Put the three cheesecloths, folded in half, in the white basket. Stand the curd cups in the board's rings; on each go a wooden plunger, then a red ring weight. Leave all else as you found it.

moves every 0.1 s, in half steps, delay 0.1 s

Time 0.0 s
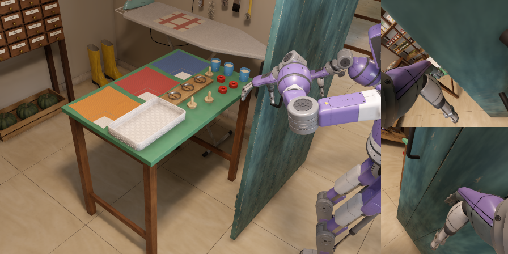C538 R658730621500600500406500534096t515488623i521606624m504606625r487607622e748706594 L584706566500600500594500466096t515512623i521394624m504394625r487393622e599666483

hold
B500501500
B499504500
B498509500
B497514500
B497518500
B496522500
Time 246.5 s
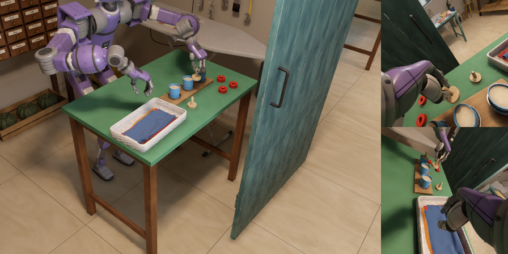C538 R459726604500600500596500528021t515529624i521564625m504565625r487565622e364690599 L522728662501600500422501563006t515465624i524444625m507445625r490457556e513702750

L464504528
L475508521
L482514514
L490514507
L496508502502500501500
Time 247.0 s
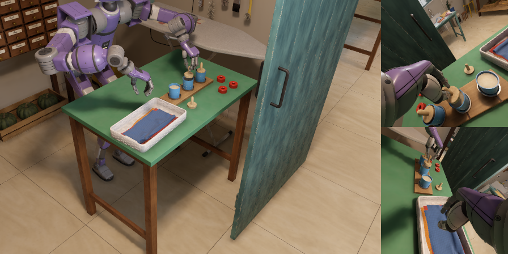C538 R459726604500600500596500528021t515529624i521564625m504565625r487565622e364690599 L514730670501600499422501563006t515465624i524444625m507445625r490457556e512704756

L500502500
hold
hold
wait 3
L500502500
hold
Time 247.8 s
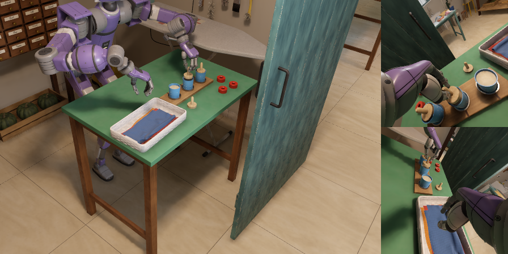C538 R459726604500600500596500528021t515529624i521564625m504565625r487565622e364690599 L514731670500600500422500563006t515465624i524444625m507445625r490457556e512704756

L502506501
L502508501499498502500
L500508500
L500508500
L500510500
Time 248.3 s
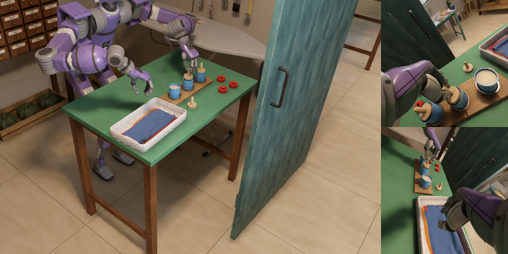C538 R459726604500600500596500528021t515529624i521564625m504565625r487565622e364690599 L514732670500600500422500562006t515465624i524444625m507445625r490457556e512705756

L500508500
L500508500
L500508500
L500506500
L500504500
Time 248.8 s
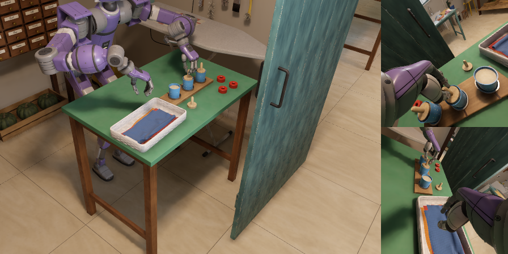C538 R459726604500600500596500528021t515529624i521564625m504565625r487565622e364690599 L514735670500600500422500562006t515465624i524444625m507445625r490457556e511706757

hold
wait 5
Lt500496499i500502499m500502499
Lt500501500i500501500m500501500
Li500499500m500499500
Lt500501500i500498500m500498500
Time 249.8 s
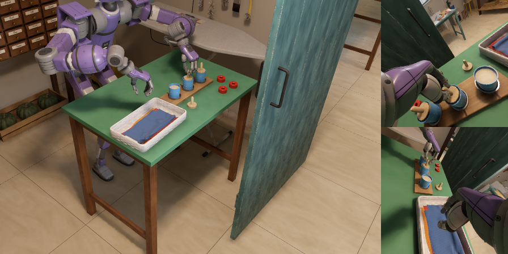C538 R459726604500600500596500528021t515529624i521564625m504565625r487565622e364690599 L514735670500600500422500562007t515466624i524444625m507444625r490457556e511706757

Lt500502500i500497500m500497500
Lt500503500i500497500m500497500
Lt500508500i500491500m500489500r500501504
Lt500508500i500490500m500488500r500502506
Lm500491500r500502506
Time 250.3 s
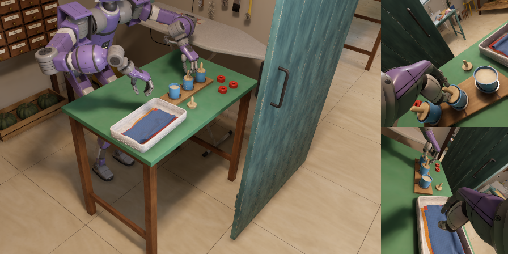C538 R459726604500600500596500528021t515529624i521564625m504565625r487565622e364690599 L514735670500600500422500562014t515469624i524440625m507441625r490458556e511706757

Li500496500r500501505
Lr500500504
hold
hold
Lr500500501
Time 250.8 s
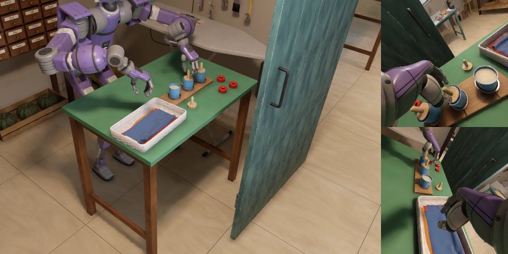C538 R459726604500600500596500528021t515529624i521564625m504565625r487565622e364690599 L514735670500600500422500562031t515477624i524430625m507430625r490459565e511706757

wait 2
L500488500
L500474500e505482496
L501466498501502498500
L502466494
L505470476500504500500
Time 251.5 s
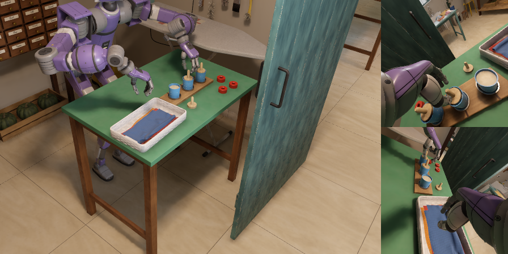C538 R459726604500600500596500528021t515529624i521564625m504565625r487565622e364689599 L514730670500600500422500563031t515477624i524430625m507430625r490460566e512703756

L510478460500506500500
L510490453500506500500
L508498451500506500500
L507504453500506500500
L505508452500506500500
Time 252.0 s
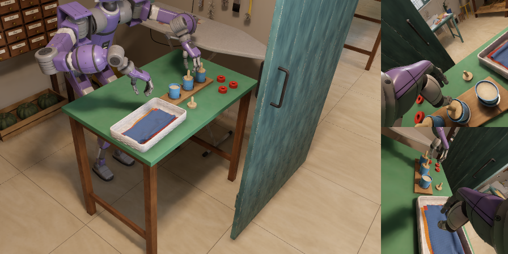C538 R459726603500600500596500528021t515529624i521564625m504565625r487565622e364689599 L515726661500600500424500566031t515477624i524430625m507430625r490460566e513702747

L505512452498506499500
L505512452498508499500
L504514454500508500500
L505514456500506500500
L507518456498504499500
